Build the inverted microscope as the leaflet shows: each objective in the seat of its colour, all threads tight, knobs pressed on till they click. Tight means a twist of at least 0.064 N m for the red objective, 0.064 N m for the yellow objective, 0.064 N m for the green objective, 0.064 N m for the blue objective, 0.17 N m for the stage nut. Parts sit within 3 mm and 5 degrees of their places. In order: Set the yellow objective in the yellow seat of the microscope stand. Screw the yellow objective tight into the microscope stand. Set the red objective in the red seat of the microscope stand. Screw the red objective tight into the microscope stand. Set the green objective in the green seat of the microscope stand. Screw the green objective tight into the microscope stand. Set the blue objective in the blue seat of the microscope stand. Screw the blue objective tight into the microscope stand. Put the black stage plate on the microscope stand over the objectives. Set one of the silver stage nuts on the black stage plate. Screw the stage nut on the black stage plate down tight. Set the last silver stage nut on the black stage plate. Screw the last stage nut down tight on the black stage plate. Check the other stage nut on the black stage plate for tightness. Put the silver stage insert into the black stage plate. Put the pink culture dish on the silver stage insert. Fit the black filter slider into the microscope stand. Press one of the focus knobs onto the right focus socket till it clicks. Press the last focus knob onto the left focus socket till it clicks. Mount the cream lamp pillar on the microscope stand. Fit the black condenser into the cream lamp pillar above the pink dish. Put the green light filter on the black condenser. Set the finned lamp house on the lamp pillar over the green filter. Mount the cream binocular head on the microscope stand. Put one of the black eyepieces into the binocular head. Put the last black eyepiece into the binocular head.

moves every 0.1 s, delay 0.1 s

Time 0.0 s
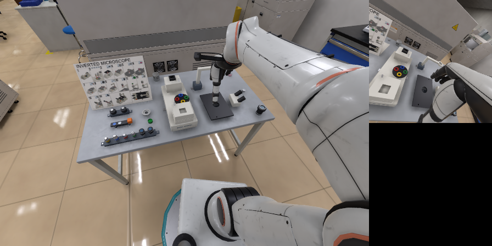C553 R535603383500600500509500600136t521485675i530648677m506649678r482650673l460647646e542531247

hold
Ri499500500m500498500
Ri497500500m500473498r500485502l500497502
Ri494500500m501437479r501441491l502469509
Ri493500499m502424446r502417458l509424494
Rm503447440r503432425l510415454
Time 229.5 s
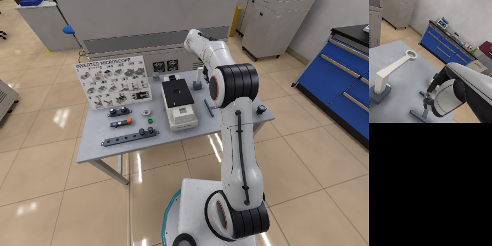C553 R537633437501600502597499524009t522545676i522585678m509565589r486561579l469559572e528554323

R451489456498511500500
R452491455498510500500
R452492455498509501500
R451492455498509501500
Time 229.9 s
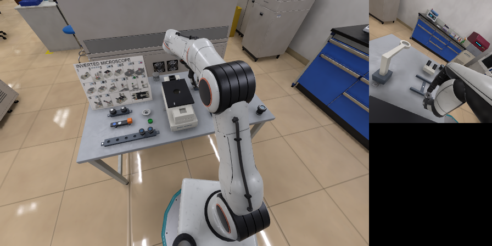C553 R516629418501600502600499509009t522545676i522585678m509565589r486561579l469559572e521549314

R451493456498508501500
R450496458497506501500
R452498462497504500500
R460502470498503500500
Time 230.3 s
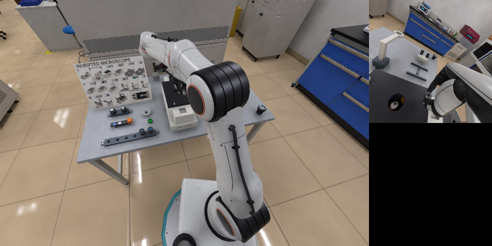C553 R495627401501600501600499500009t522545676i522585678m509565589r486561579l469559572e514547308

R470505479
R483508488
R492508494
R499506498
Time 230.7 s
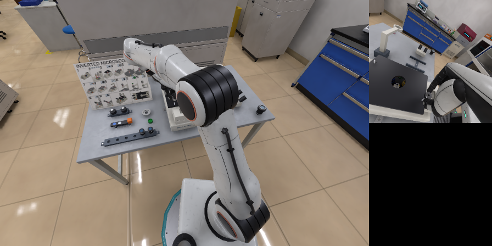C553 R486630395501600500600499499009t522545676i522585678m509565589r486561579l469559572e511548307

R500503499
R501501499
hold
hold
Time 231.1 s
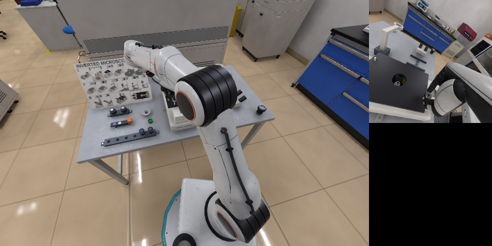C553 R486632395501600500600499499009t522545676i522585678m509565589r486561579l469559572e511548308

Rt503512497
hold
hold
R501500499
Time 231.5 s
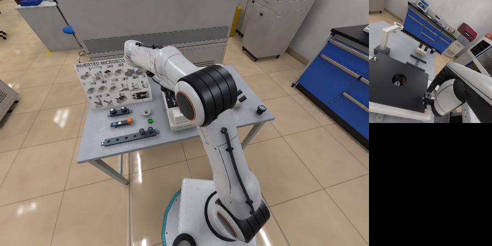C553 R486632395501600500600499499009t523544676i522585678m509565589r486561579l469559572e511548308

R501502499500500501500
R502503499
R502503499
R501503499501500500500
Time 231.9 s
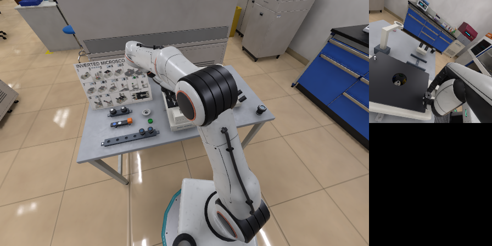C553 R486633395500600500600500499009t523544676i522585678m509565589r486561579l469559572e511548308

R501504499
R501503499
R501503499
R501504499
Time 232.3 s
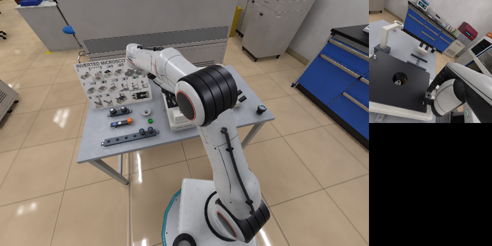C553 R486635395500600500600500499009t523544676i522585678m509565589r486561579l469559572e511548308

R501504499
R501504499
R501503499
R501499499
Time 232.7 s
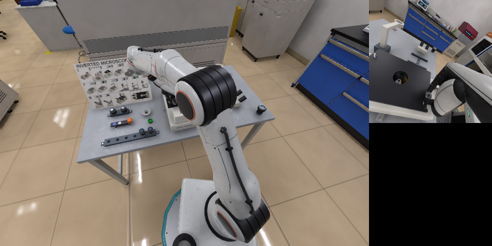C553 R486637395500600501600500499009t523544676i522585678m509565589r486561579l469559572e510548308

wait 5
Rt501505499i501495499
Rt500501499i500499499m500500502r500499502l500500501
Rt500496500i500504500m500500503r500499503l500499502
Rt498496500i502504500m500499504r500499503l501499503
Rt492499500i508502500m500499504r500500503l501499503
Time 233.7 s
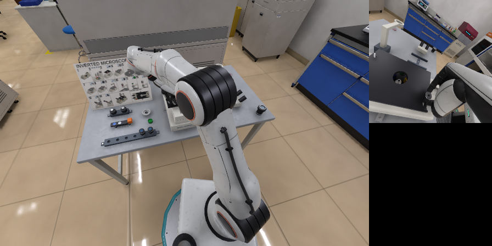C553 R486637395500600500600500499014t522541676i523588678m509564592r486560582l469559575e510548308

Rt486503500i514497500r500500503
Rt484508500i514493500m500500502l500500502
Rt490508500i509492500m500500502r500499502
Rt498508500i502493500l501500502
